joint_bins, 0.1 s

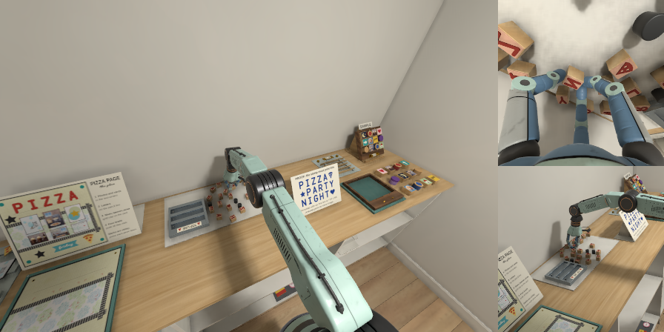R joints 0 72 34 6 60 -103, 736 15 33, 15 8 -98, -18 98 5, 19, tips 0 -34 146, 8 6 147, -8 6 147. Torso joints 311. Base. Camera 49 177 736, 73 -30 -62, -38 -93 0

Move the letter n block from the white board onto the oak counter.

128 128 128 128 128 128 8 128 128 128 128 128 128 128 128 128 128 128 128 128
